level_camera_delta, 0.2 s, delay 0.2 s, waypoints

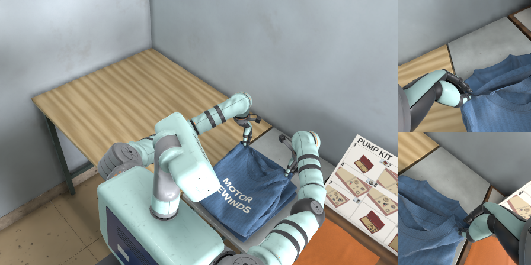R 379 1037 867, -45 87 -18, 72 48 50, 1, tips 10 35 103, 14 47 104, 4 49 104. L 236 1037 1018, -5 85 -52, -42 -49 -76, 0, tips 12 -39 102, 20 -45 105, 3 -48 103. Base. Camera 1174, 3 69 72, 100 -5 0

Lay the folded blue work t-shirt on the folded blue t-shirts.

R500501499500500500499t506521489i502484493m500494497 L500501500500500500500t504481490i496514493m501504498 B500500500
